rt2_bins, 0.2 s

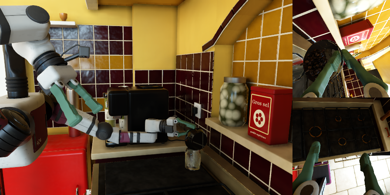R 295 -298 1297, 57 -22 -79, -36 -93 0, 100. L 732 87 1112, 78 -62 5, -7 0 100, 1. Camera 334 -797 1409, 20 97 -16, 98 -20 0

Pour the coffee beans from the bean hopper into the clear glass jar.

0 128 128 128 128 128 128 0 128 129 128 125 128 130 255
